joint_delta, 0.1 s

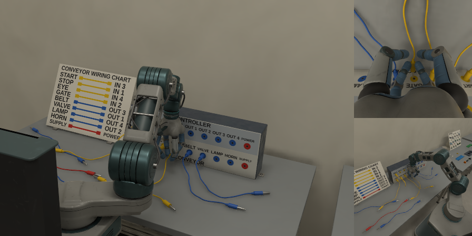R joints 61 -70 44 76 0 60 -33, 608 -63 864, 0 0 -100, 74 68 0, 26, tips 0 -26 158, 26 0 157, 0 19 160, -19 0 160. Torso joints 563. Base. Camera -749 -604 1625, 86 33 -38, 37 -93 5

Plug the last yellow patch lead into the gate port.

R493502506494509496492486i500500500m500486493r514500493
